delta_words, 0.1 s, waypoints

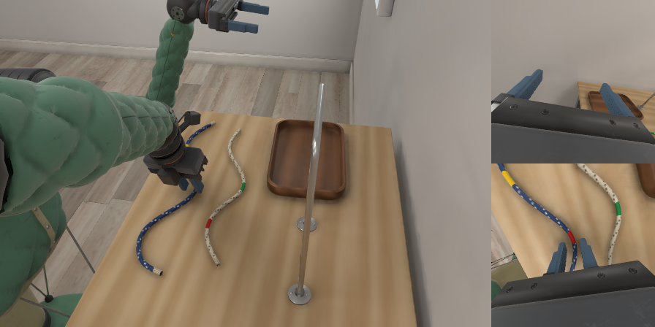R -130 599 637, 19 94 27, 94 -10 -33, 26. L 25 398 1044, 96 8 -27, -27 2 -96, 110. Camera 1476, -2 65 76, 100 2 0

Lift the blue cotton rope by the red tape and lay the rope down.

R right 2 down 10 away 3 cw 1 L left 1 near 1 tipaway 0
